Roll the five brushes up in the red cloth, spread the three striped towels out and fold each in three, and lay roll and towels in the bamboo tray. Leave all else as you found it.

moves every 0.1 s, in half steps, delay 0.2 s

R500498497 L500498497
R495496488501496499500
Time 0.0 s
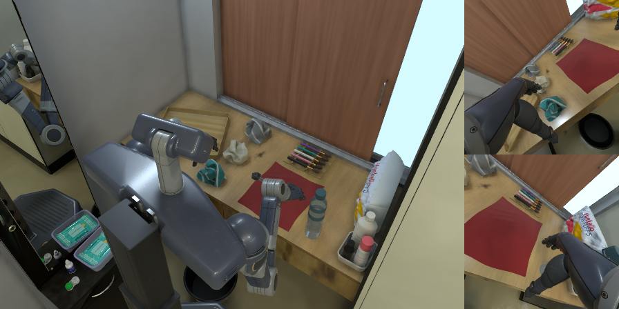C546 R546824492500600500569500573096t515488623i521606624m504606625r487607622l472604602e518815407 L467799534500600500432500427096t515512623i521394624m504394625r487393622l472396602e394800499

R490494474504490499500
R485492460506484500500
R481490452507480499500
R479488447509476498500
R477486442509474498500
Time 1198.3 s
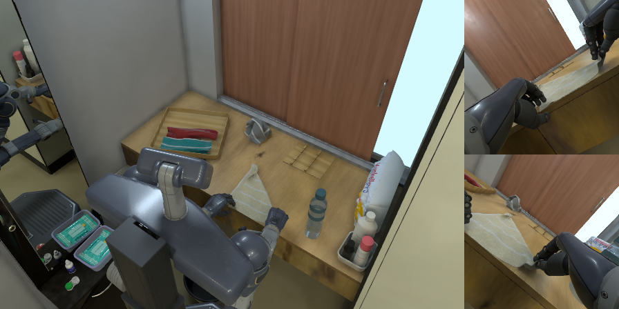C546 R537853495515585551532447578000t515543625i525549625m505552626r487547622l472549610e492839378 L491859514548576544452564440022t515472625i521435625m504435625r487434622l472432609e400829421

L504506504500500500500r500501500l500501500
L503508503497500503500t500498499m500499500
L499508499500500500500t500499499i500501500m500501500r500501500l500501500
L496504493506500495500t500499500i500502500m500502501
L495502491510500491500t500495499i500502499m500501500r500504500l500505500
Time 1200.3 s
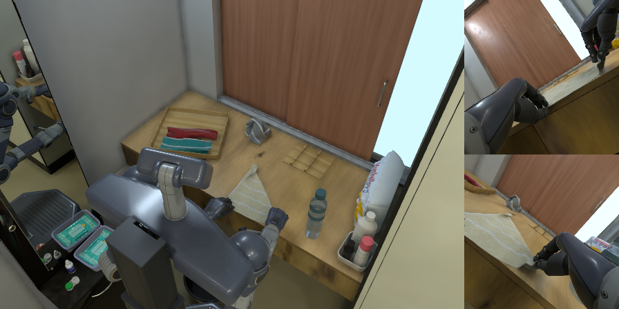C546 R537853495515585551532447578000t515543625i525549625m505552626r487547622l472549610e492840378 L491860514556564553460576450000t515462625i521447626m504446627r487450623l472451609e390830431

L499502499t501486495i499507497m501506497r500501500
Lt502484495i499506498m501507497r500501500
Lt502485496i499505498r500501500
Lt503484495i499505498
Lt503484494i499507497
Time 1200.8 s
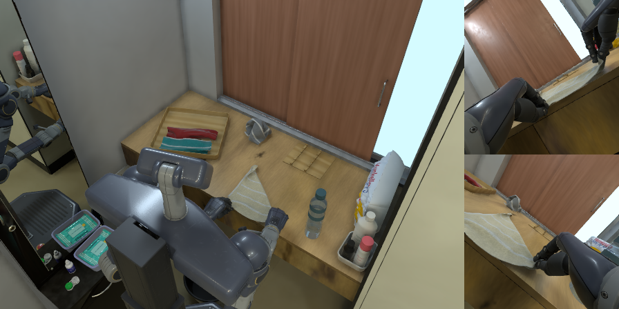C546 R536853495515585551532447578000t515543625i525549625m505552626r487547622l472549610e492840378 L491860514555565552459576449000t513459625i521453624m504448627r487451621l472451609e390830430

Lt503483494m501508496r500501499
R499498499500502500500 L499500501t503482493i499508496r500501499
R491486502506504500500 L498482513497502503500t504481493i498509496
R484476506510506499500 L494462527494506505500t504480492m501509496
R480470505510508496500 L493450534494506505500i498510496
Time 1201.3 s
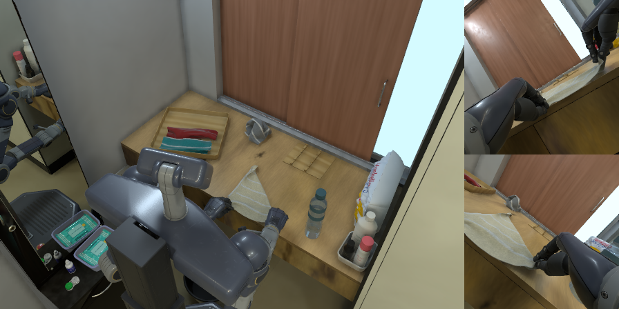C546 R536851495515584552534446577000t515543625i525549625m505552626r487547622l472549610e492839378 L491858515555566551458575449000t513457625i522453624m504448627r488453620l472451609e390830430

R480468505510508496500 L493448531494506505500t504479491
R478470506511506498500 L493450531494506505500t505478491i499512495m500509495
R480470507511506498500 L493450531494508505500t505476490i498512495m500510495
R483466508511508498500 L496448531494508505500m501510495r500501500
R490462509511506498500e477496510 L500448530494506505500t504478490
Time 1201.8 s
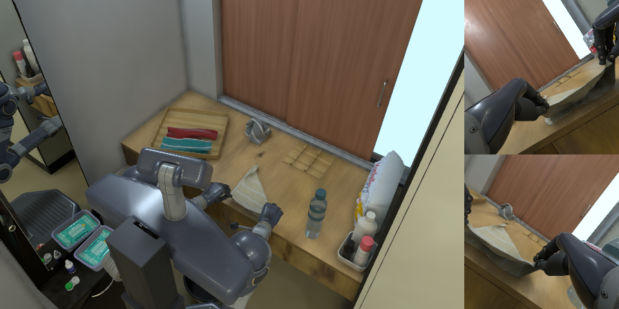C546 R531843498521578559537437569000t515543625i525549625m505552626r487547622l472549610e487838377 L489845524554572543451569447000t514454624i524455624m503449627r488453620l472451609e393833434

R499458514507504499500e502506520 L504446529t504479490m502510495
R508452517 L510444526499500501500r501501500
R513444520 L516442526499500501500
R517442522499500501500 L519440524499500501500
R519440524 L519442524499500501500
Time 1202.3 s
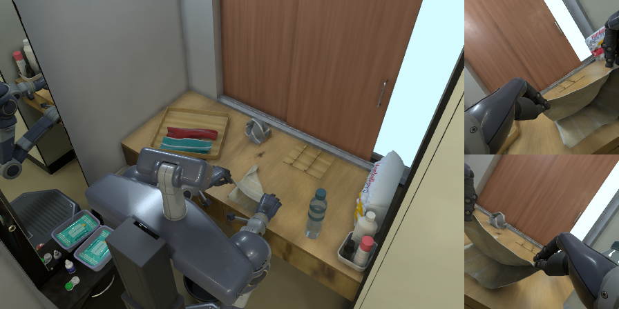C546 R531830502524574562539434564000t515543625i525549625m505552626r487547622l472549610e492841384 L491830532553575539447566446000t514451623i525455624m503449627r488454621l472451609e406840442

R519440524499498501500 L519440524
R517440525 L517440525499500501500
R519440524499500501500 L517440525
R519442524 L520442525
R521444527 L520444525500500503500
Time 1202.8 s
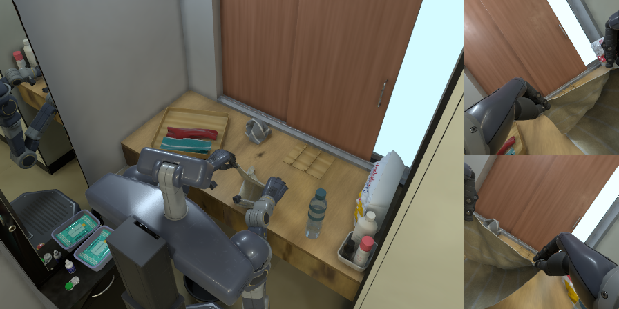C546 R537814509523576561539435565000t515543625i525549625m505552626r487547622l472549610e519842399 L496814539552576538446564445000t514451623i525455624m503449627r489454620l472451609e423843458

R523446531 L523446528501500501500
R524448532 L525448534501500499500
R527452535501500499500 L527452535
R528454537 L528454537501500499500
R529454535 L528454537503500497500
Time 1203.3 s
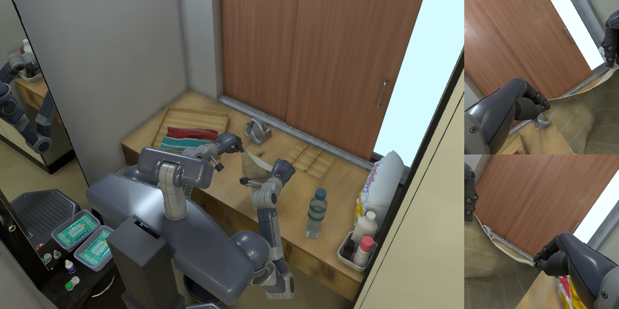C546 R543800519523576561539435565000t515543625i525549625m505552626r487547622l472549610e536833416 L503800548552576538446564445000t514451623i525455624m503449627r489454620l472451609e439839475

R528452537503500497500e540458542 L528454537
R528454537 L528454537
R529456535 L528454537501500499500
R527458535503500500500 L528458537503500497500
R527462535504500499500 L527464535
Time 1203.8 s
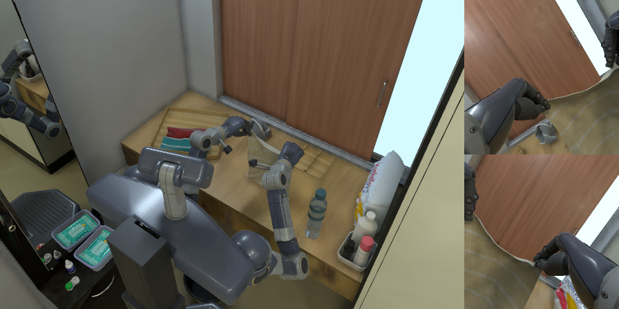C546 R551789528524575562538434565000t515543625i525549625m505552626r487547622l472549610e545824425 L511789558553576539446565446000t514451623i525455624m503449627r489454620l472451609e449832486

R525472534 L524472532503498497500
R524482532503502497500 L523480531
R523488531 L523490531503500497500
R523492528504500499500 L521492532
R521494529 L523494531503500497500
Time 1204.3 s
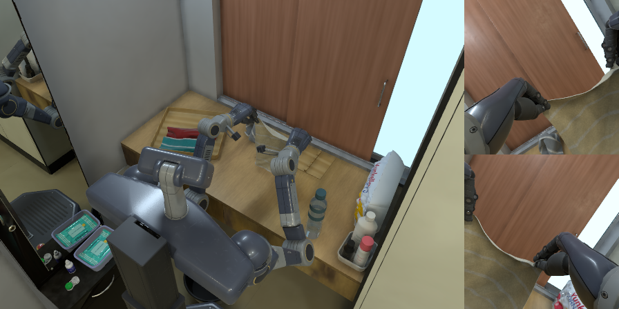C546 R559781540525573563538433563000t515543625i525549625m505552626r487547622l472549610e550815434 L519781569554574540448567447000t514451623i525455624m503449627r489454620l472451609e456823495

R523494531503500497500 L523494528503500497500
R524494530503500497500e509480510 L523494528503500497500
R523494528504500499500 L521494529503500497500
R523494528 L521494529503500497500
R520494528503500497500 L521496527
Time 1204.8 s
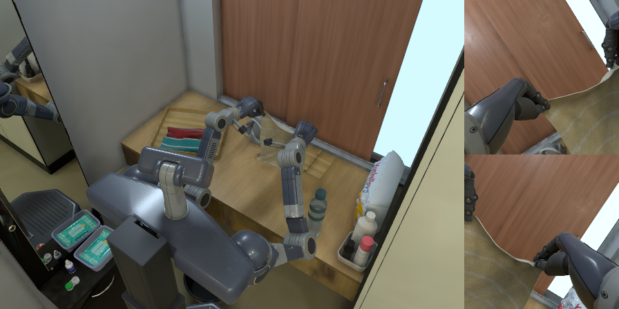C546 R566780549525571565537430562000t515543625i525549625m505552626r487547622l472549610e552810437 L526780578556572542449569449000t514451623i525455624m503449627r489454620l472451609e458818499

R512496516 L512496516
L503498503501500499500
hold
hold
hold
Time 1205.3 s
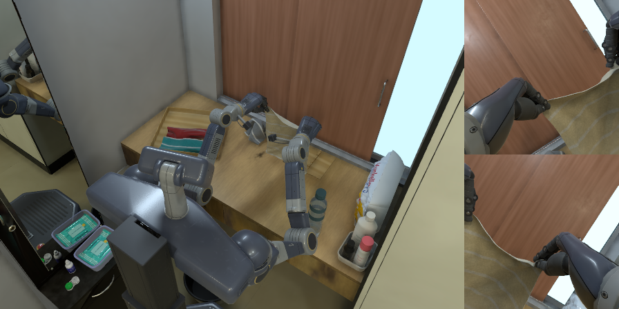C546 R569779553526570566536429561000t515543625i525549625m505552626r487547622l472549610e552808439 L529780582556571542450570449000t514451623i525455624m503449627r489454620l472451609e459816501

L499498499
hold
hold
hold
hold
